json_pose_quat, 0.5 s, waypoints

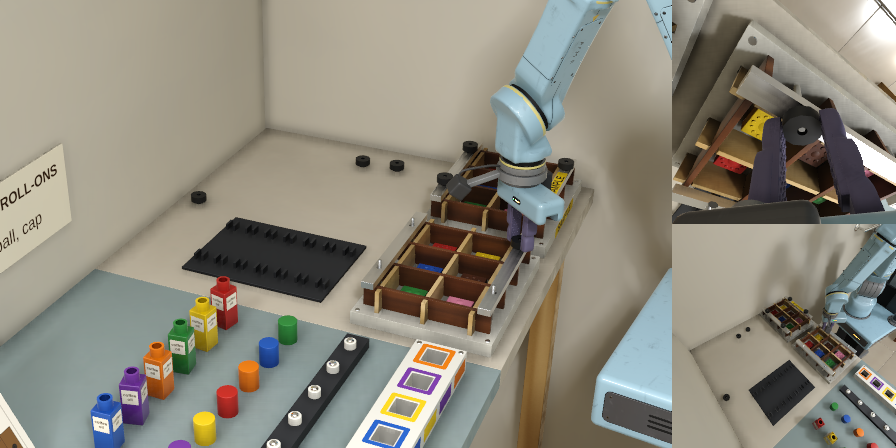R 371 38 79, -1 0 -100, -84 55 0, 23. Camera -123 1366 855, 45 -75 -48, -86 -52 1
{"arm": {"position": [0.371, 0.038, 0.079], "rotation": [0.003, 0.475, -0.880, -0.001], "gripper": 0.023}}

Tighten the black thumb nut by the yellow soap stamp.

{"arm": {"position": [0.372, 0.038, 0.080], "rotation": [0.001, 0.467, -0.884, -0.001], "gripper": 0.036}}
